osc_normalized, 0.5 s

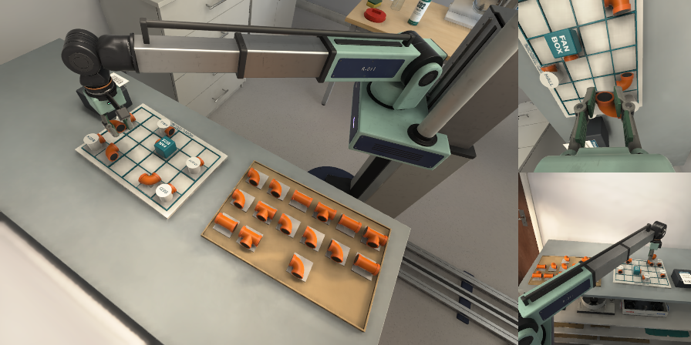R 819 420 127, -1 0 -100, 48 88 0, 30. Base. Camera 361 837 711, 6 -56 -83, -96 -25 10

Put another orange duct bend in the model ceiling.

[0.281, -0.121, -0.178, 0.005, 0.009, 0.185, 0.62, 0.000, 0.000, 0.000]
